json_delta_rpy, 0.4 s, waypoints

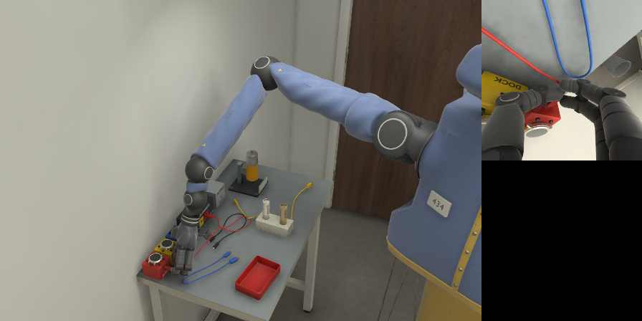R 591 -660 31, 41 10 -91, 34 91 25, 0, tips 0 -9 158, 15 5 160, -15 7 160. Base. Camera 1133 431 1243, -50 -67 -54, -79 61 -2

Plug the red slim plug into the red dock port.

{"arm": {"position": {"x": 2.8, "y": -2.3, "z": -0.2}, "rotation": {"roll": -1.0, "pitch": 2.9, "yaw": 0.4}, "thumb": {"thumb_x": 0.0, "thumb_y": 0.9, "thumb_z": -1.4}, "index": {"index_x": 0.0, "index_y": -0.7, "index_z": -0.4}, "middle": {"middle_x": 0.0, "middle_y": -3.7, "middle_z": -1.5}}, "base": {"forward": 0.1, "left": -0.1, "turn_left": 0.0}}
